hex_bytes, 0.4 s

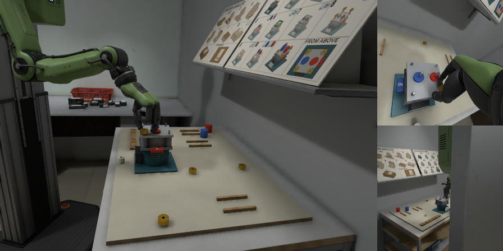R -115 227 678, 0 100 1, 93 0 -37, 17, tips 17 25 124, 15 70 125, 6 43 74, -10 40 66. Base. Camera 1193, 2 30 95, 100 -7 0

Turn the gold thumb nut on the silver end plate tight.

6527A17FB7EE7B58A5D307EE7F47FF800800800800800800800800800803800805
